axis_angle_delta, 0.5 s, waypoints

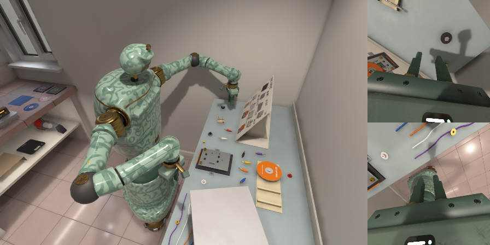R 388 -309 134, -1 0 -100, -31 -95 0, 21. L 537 451 78, 0 0 -100, -43 90 0, 32. Base. Camera 617 -753 857, -27 73 -63, 95 31 -5

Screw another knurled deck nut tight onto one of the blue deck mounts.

right position: 0.0 0.0 0.0
left position: 1.4 8.0 -2.7; rotation: 0.01 0.00 1.00 34.2
